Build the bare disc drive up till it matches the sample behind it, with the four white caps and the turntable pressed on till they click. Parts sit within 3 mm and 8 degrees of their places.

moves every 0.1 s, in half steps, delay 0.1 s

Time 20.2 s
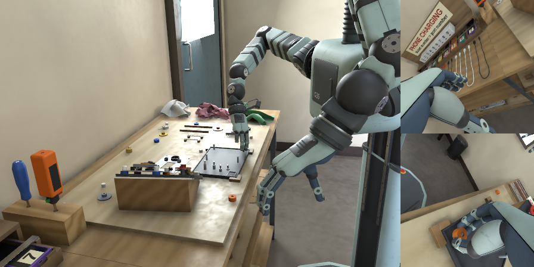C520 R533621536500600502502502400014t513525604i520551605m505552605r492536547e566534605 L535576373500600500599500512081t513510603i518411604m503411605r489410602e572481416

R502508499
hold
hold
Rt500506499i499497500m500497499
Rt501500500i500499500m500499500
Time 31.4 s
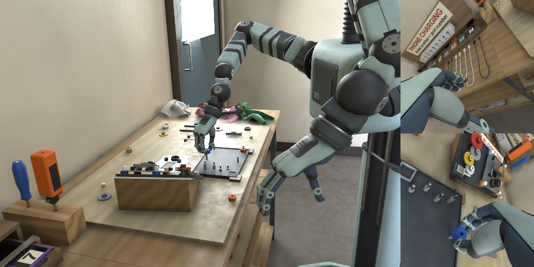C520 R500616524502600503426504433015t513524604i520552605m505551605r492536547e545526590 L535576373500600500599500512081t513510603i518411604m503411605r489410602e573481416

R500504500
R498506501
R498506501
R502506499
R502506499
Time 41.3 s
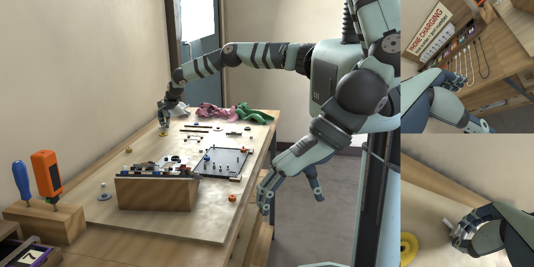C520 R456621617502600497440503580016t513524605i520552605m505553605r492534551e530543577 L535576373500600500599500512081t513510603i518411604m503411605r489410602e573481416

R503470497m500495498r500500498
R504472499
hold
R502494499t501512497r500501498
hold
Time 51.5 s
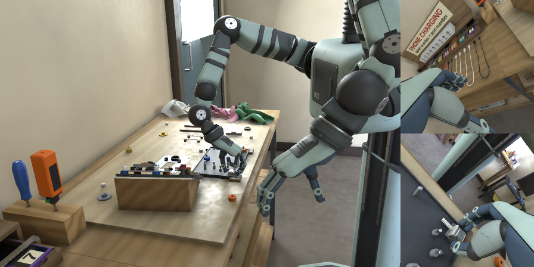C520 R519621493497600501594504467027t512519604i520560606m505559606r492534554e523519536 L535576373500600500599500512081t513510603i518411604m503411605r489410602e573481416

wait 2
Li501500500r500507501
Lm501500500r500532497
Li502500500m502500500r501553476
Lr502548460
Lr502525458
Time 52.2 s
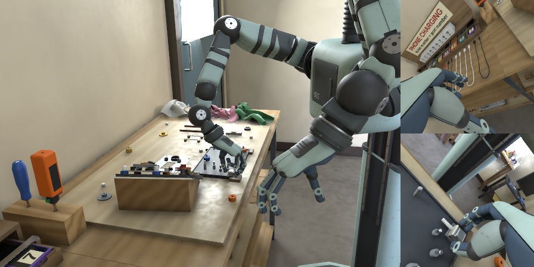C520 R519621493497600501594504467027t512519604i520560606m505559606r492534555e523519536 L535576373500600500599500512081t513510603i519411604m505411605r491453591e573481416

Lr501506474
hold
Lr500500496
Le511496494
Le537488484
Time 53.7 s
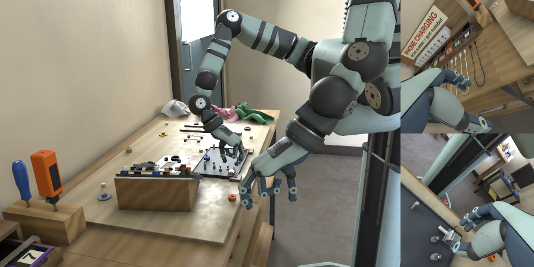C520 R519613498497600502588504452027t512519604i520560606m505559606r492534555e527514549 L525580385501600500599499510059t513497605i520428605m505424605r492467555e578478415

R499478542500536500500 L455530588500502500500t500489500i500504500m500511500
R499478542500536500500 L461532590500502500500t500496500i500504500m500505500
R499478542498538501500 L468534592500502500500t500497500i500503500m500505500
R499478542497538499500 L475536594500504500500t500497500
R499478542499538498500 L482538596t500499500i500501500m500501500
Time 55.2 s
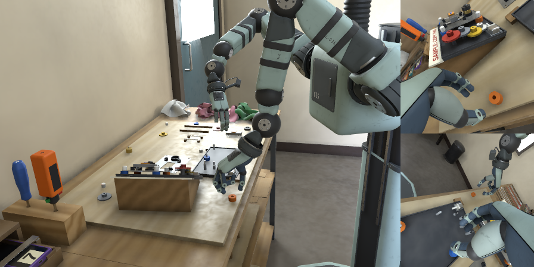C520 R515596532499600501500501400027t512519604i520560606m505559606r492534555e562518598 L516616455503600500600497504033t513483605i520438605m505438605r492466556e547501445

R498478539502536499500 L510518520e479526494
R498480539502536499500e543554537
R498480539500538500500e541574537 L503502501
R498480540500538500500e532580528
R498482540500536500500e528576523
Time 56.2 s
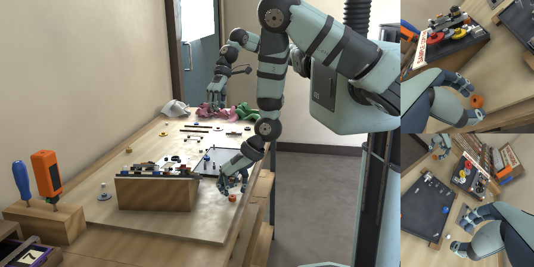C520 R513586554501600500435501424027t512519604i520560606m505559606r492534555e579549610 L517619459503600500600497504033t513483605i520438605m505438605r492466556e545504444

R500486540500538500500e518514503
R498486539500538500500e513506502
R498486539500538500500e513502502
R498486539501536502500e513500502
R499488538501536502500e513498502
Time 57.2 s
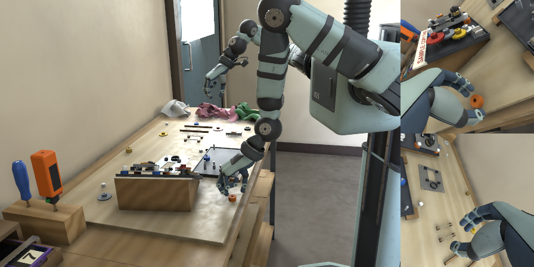C520 R511580575499600500402499481027t512519604i520560606m505559606r492534555e587548611 L517619459503600500600497504033t513483605i520438605m505438605r492466556e544504444

R501496510502510499500e503492501
hold
hold
R503498497500500500500
hold
L501498497
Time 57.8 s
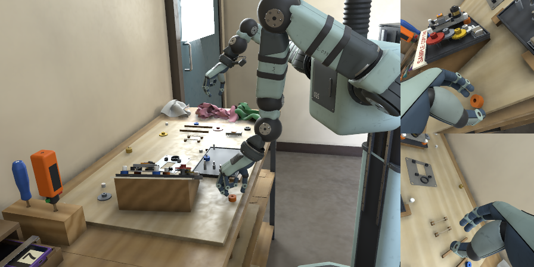C520 R511580577500600500401500488027t512519604i520560606m505559606r492534555e588547611 L517619459503600500600497504033t513483605i520438605m505438605r492466556e545504444

L496500493
L488502489
L486502490502502499500
L491504490
L496510493
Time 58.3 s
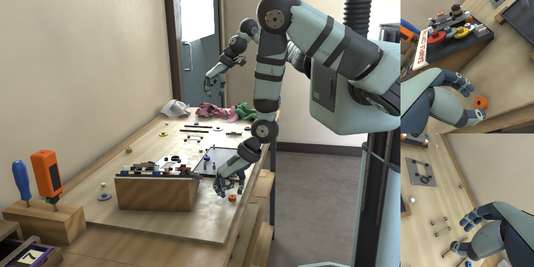C520 R511580577500600500401500488027t512519604i520560606m505559606r492534555e588547611 L514620457503600500600497503033t513483605i520438605m505438605r492466556e543505440

L499516498
R502498499 L502518499
L504520499
L503518497e487520498
L504518499499500498500e486522490
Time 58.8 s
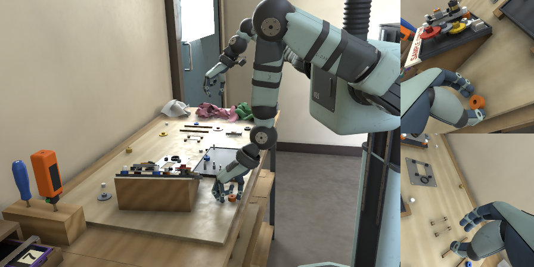C520 R511580577500600500401500488027t512519604i520560606m505559606r492534555e588547611 L514623457502600500600498503032t513484605i520439605m505440604r492466556e541509441

L506518498m500498501
Li501497502m500496502
hold
Li501496502m501495502
L508514498m501494502
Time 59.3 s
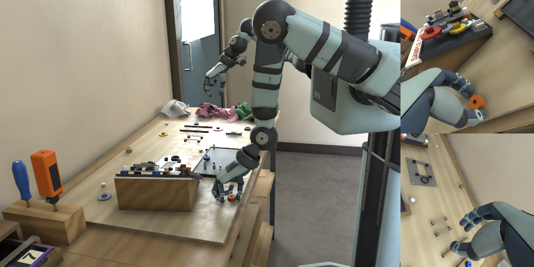C520 R512580577500600500401500488027t512519604i520560606m505559606r492534555e587547611 L514623457501600500600499503031t513484605i520440605m505441604r492466556e540509440

L513506500i501495502
L516500503i501495501m500494502
Lm500495501
hold
Lm500498501
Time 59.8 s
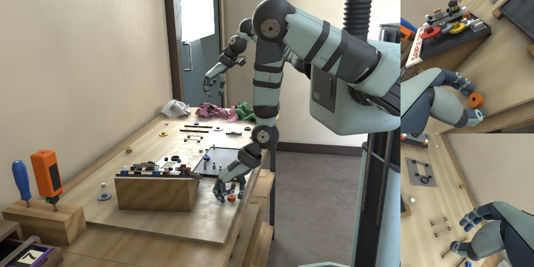C520 R511580577500600500401500488027t512519604i520560606m505559606r492534555e587547611 L515623457503600500600497503036t513484605i520435606m505435606r492466556e541508440

Lm500499501
Li500501500m501500501
Li499502499m501501500
Lt500498500i499505500m501503500
L504504505t500495500i499507500m500506500
L502504506m500506500
Lt500496500i500507500m500506500
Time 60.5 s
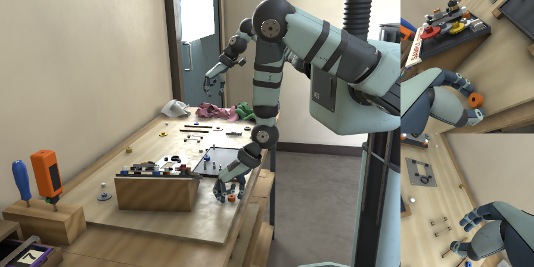C520 R511580577500600500401500488027t512519604i520560606m505559606r492534555e588547611 L515623458503600500600497503030t513481605i520440606m505438606r492466556e541508441

Lt500496500i500507500m500506500
Lt500496500i500507500m500506500
L507504502t500496500i500509499m500506500
Lt500496500i500510499m500506500
Lt500495500i500510499m500504500
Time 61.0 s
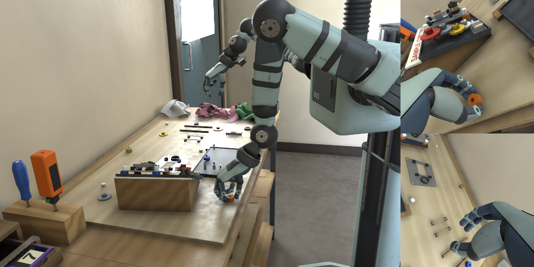C520 R511580577500600500401500488027t512519604i520560606m505559606r492534555e588547611 L514623458503600500600497503018t513476605i520446607m505446606r492466556e541508441

Lt500497499i500505498m500502499
L509498501t500493498i499506498m500503498r500500499
L509482501t501489496i499507497m500505497r500500497
L504462505500506500500t501488496
L504450518500520500500t501491498i499505499m500503499
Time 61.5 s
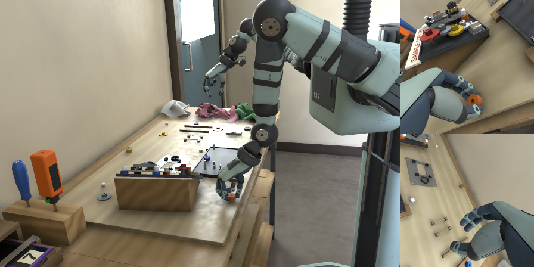C520 R511580577500600500401500488027t512519604i520560606m505559606r492534555e588547611 L515620459504600500600496503014t513475604i520449606m505448605r492466554e543505440

L507448529502530499500r500500498
L508448533502536499500t501492498i499505498r500500498
L507448536500538500500r500500498
L507452536501538502500
L509458535503536501500m500504498r500500498
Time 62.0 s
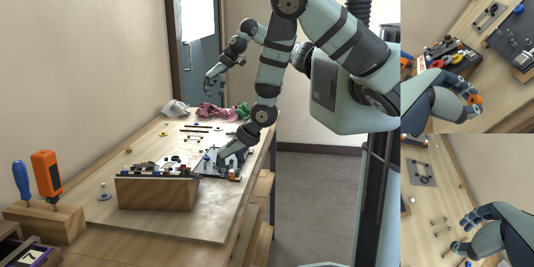C520 R511580577500600500401500488027t512519604i520560606m505559606r492534555e588547611 L517607467504600499596496473014t513475604i521449606m505447605r492466551e551494432

L507468527502530499500
L505476522500522500500
L505486515500516500500r500499498
L505492509500512500500
L503496503t502491498
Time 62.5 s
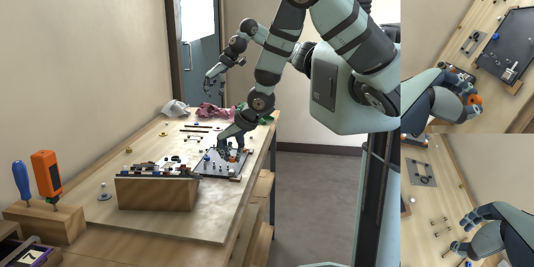C520 R511580577500600500401500488027t512519604i520560606m505559606r492534555e588547611 L518600474503600498588496452014t513475604i521449606m505448605r492465548e554492428

Lr500499499
L501498497t502490498
Lt501490497
B500500499
B500502493
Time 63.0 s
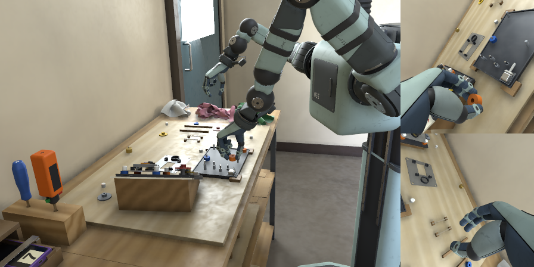C520 R511580577500600500401500488027t512519604i520560606m505559606r492534555e588547611 L518600474503600498587496451014t513475605i521449606m505448605r492464547e554492428

B501506483
B501510472
B502513461
B502516452
B503519443
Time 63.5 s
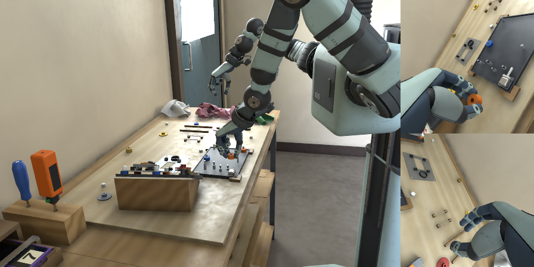C520 R520580582500600500400500498027t512519604i520560606m505559606r492534555e602547608 L517600479503600498582496442014t513475604i521449606m505448605r492464547e547492429

B503521436
B504523430
B504525425
B504526422
B504526420
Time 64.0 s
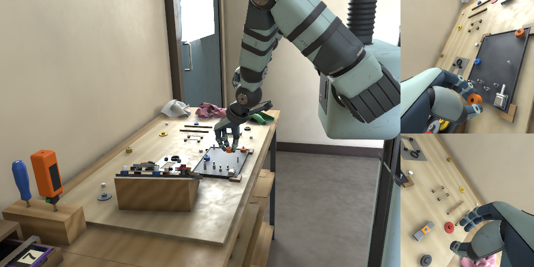C520 R547580591500600500403500523027t512519604i520560606m505559606r492534555e633547594 L517600492502600497564496423014t513475604i521449606m505448605r492464547e533492437

B505526421
B505526423
B504525426
B504523429
B503521436
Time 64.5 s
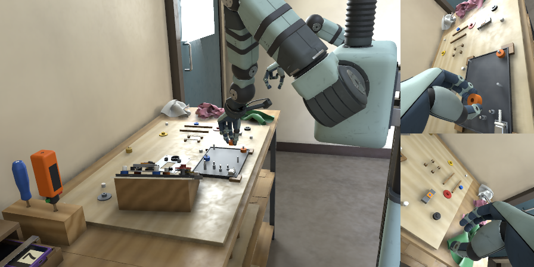C520 R578580592500600500414500550027t512519604i520560606m505559606r492534555e661547571 L521600506501600496540496408014t513475604i521449606m505448605r492464547e521492448

B503519444
B502516451
B502513461
B501510471
B501506482
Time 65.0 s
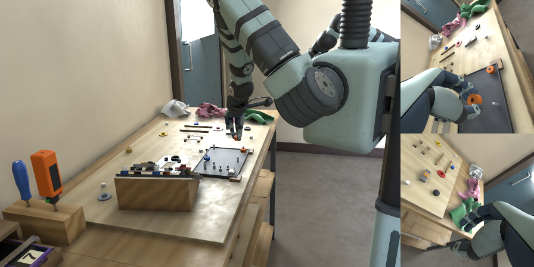C520 R598580588500600500424500565027t512519604i520560606m505559606r492534555e675547554 L526600514501600496522496402014t513475604i521449606m505448605r492464547e516492457

hold
hold
hold
hold
hold
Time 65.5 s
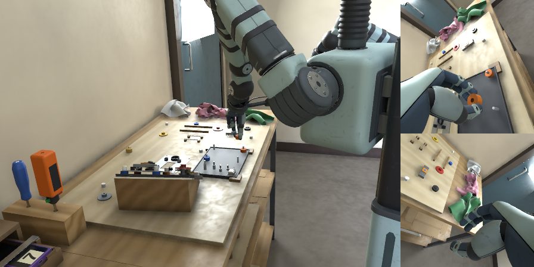C520 R600580588500600500426500567027t512519604i520560606m505559606r492534555e675547552 L526600515501600496520496402014t513475604i521449606m505448605r492464547e515492458

L497514490
L496532487500498500500
L497544484500496500500
L497546484502494499500
L497538484
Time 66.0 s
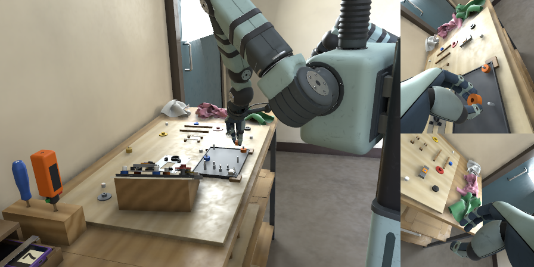C520 R600580588500600500426500567027t512519604i520560606m505559606r492534555e675547553 L526607513501600496522496402014t513475604i521449606m505448605r492464547e512497462

L498528488
L498514494
hold
hold
L501498497
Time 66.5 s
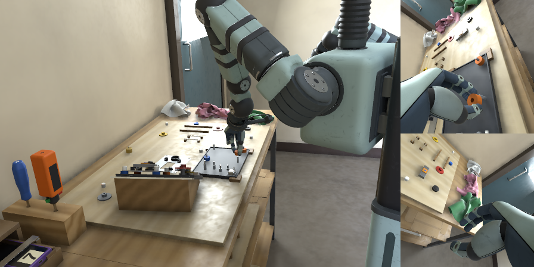C520 R600580588500600500426500567027t512519604i520560606m505559606r492534555e675547552 L525612512501600497523497403014t513475604i521449606m505448605r492464547e511501464

hold
L501504502
L502510508
L503512510
L501510510
L498510507
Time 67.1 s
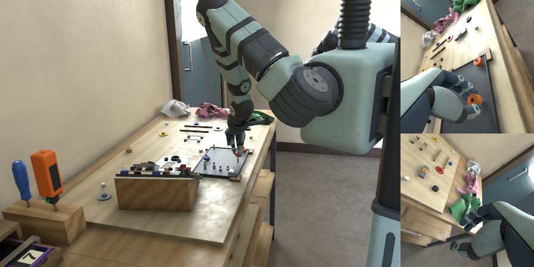C520 R600580588500600500426500567027t512519604i520560606m505559606r492534555e675547552 L525615514501600497523497403014t513475604i521449606m505448605r492464547e511503467

L497508503
L498506501
L501506497
L501506497
L501504497
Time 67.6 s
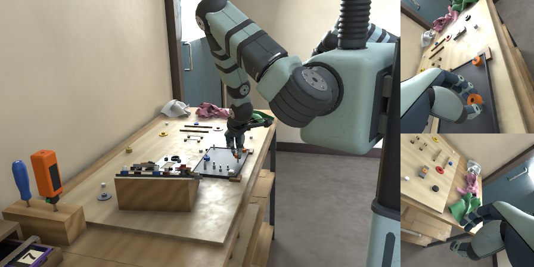C520 R600580588500600500426500567027t512519604i520560606m505559606r492534555e675547552 L525617515501600497523497403014t513475604i521448606m505448605r492464547e510505468

Lt502490497i498506498m500503499
hold
hold
L499506496
L499512496t501492498
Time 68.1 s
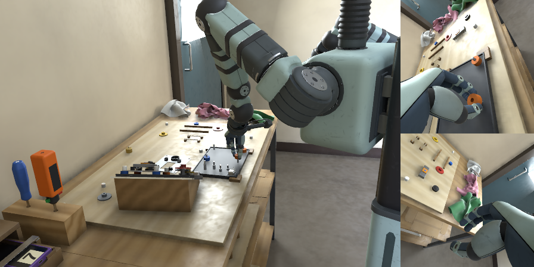C520 R600580588500600500426500567027t512519604i520560606m505559606r492534555e675547552 L525618515501600497523497403014t514474604i520448606m505447605r492464547e510505469

L501516496
L501514497
L501508497
hold
L499500496
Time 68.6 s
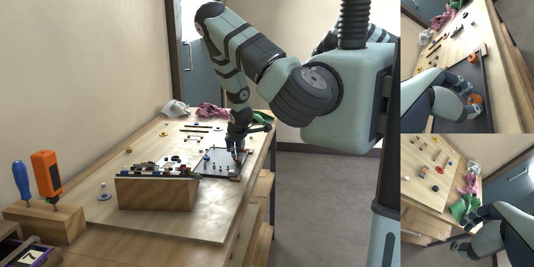C520 R600580588500600500426500567027t512519604i520560606m505559606r492534555e675547552 L525620515501600497523497403015t514475604i520448606m505447605r492464547e510508470

hold
Lt500494498i499505499m500502499
Lt500498500i500502500m500501500
Lt500501500i500499500m500499500
hold
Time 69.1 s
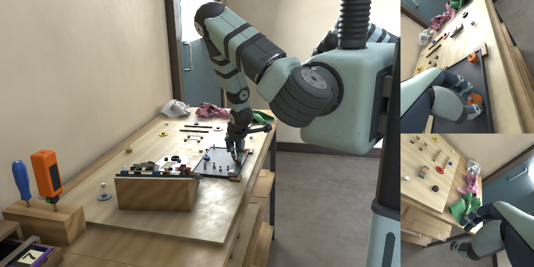C520 R600580588500600500426500567027t512519604i520560606m505559606r492534555e675547552 L525621515501600497523497403016t514476605i520447606m505446606r492464547e509508470

Lt500501500m500499500
Lt500501500i500499500m500499500
Lt500503500i500497500m500497500
Lt500506500i499492499m500493500r500501502
Lt499505500i499494499m500495500r500501504
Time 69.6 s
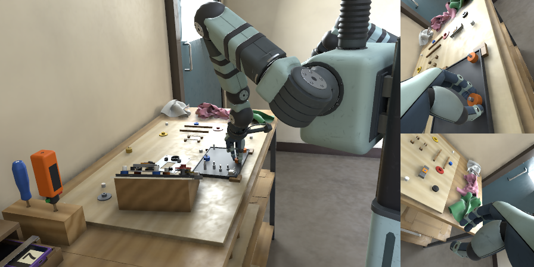C520 R600580588500600500426500567027t512519604i520560606m505559606r492534555e675547552 L525621515501600497523497403023t514479604i520443606m505443605r492464547e509508470

Lt499503500r500501504
Li500499500r500501505
Li501500500r500501504
L501496497r500501504
L501480497
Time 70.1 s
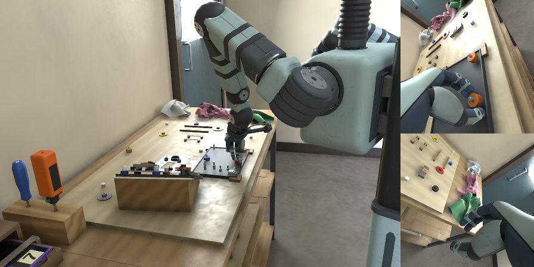C520 R600580588500600500426500567027t512519604i520560606m505559606r492534555e675547552 L525620515501600497523497403030t513482604i520439605m505440606r492466554e509508470

L496462495500498500500
L472450486500492500500
L446448475500486500500
L422454466500480500500
L408462460500476500500
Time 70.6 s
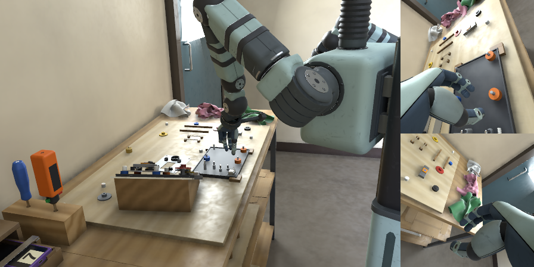C520 R600580588500600500426500567027t512519604i520560606m505559606r492534555e675547553 L515609510501600497532497405030t513482604i520439605m505440606r492467555e507498458

L403464459500474500500
L405464459498474501500
L405464459498474501500
L405466459500474500500
L403472458500474500500
